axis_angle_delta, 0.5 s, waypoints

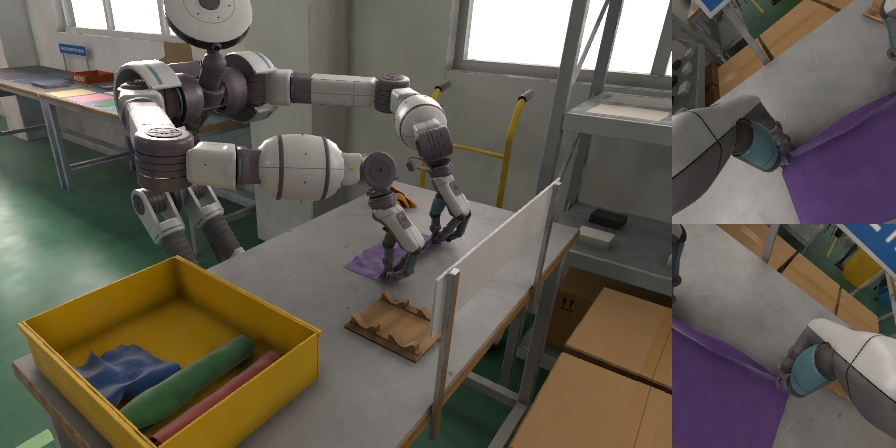R 867 -87 877, -26 0 -96, 96 0 -26, 0, tips 20 47 154, 28 63 155, 6 62 153. L 865 150 877, -27 0 -96, -96 0 27, 0, tips 20 -48 154, 32 -62 155, 6 -64 155. Base. Camera 1386 -961 1465, -56 71 -42, 78 62 1

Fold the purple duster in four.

right position: 0.5 -0.1 -0.1; rotation: 0.04 -1.00 0.00 3.2; gripper: 0.6; thumb: 0.2 -0.6 -0.2; index: 0.2 1.2 0.0; middle: -0.1 1.3 0.0
left position: 0.4 0.1 0.0; rotation: 0.03 -1.00 0.00 3.2; gripper: 0.4; thumb: 0.1 0.6 -0.2; index: -0.2 -1.0 -0.1; middle: 0.0 -1.1 -0.1
base: 0.0 0.0 0.0
